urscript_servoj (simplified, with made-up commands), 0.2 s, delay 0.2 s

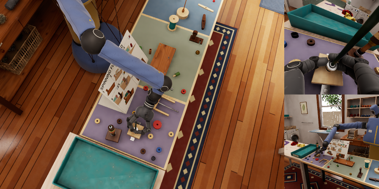R joints 95 25 -131 58 -85 -25 -78, 972 -592 46, 11 -81 -58, -91 -32 26, 8, tips 0 -20 157, 15 0 156, -15 21 161. Torso joints 653. Base. Camera 1156 -828 1430, -20 30 -93, 78 63 3
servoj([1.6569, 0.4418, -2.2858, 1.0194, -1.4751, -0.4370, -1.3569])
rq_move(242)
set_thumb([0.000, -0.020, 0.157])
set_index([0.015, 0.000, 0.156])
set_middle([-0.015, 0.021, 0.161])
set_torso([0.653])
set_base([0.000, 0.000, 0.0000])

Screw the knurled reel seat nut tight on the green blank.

servoj([1.6552, 0.4418, -2.2862, 1.0140, -1.4693, -0.4371, -1.3640])
rq_move(255)
set_thumb([0.000, -0.006, 0.150])
set_index([0.015, -0.003, 0.153])
set_middle([-0.015, 0.002, 0.150])
set_base([0.000, 0.000, -0.0003])
